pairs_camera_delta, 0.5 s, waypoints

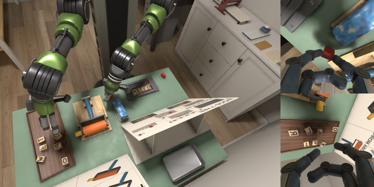R -332 132 548, -13 88 46, 68 41 -60, 8, tips 0 -24 145, 12 23 147, -12 -22 98. L -158 3 768, -31 35 88, -31 84 -45, 0, tips 0 19 146, 12 -18 147, -12 21 97. Base. Camera 719, 12 -52 -85

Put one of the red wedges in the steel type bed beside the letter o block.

R: position x=+1 y=-1 z=+0 thumb thumb_x=+0 thumb_y=+0 thumb_z=+0 index index_x=+0 index_y=+0 index_z=+0 middle middle_x=+0 middle_y=+0 middle_z=+0 | L: position x=+105 y=-48 z=-8 rotation rx=-10.7 ry=-22.6 rz=-19.5 grip=+1 thumb thumb_x=+0 thumb_y=-2 thumb_z=-1 index index_x=+0 index_y=+6 index_z=-2 middle middle_x=+0 middle_y=+0 middle_z=+0 | base forward=+0 left=+0 turn_left=+0.0
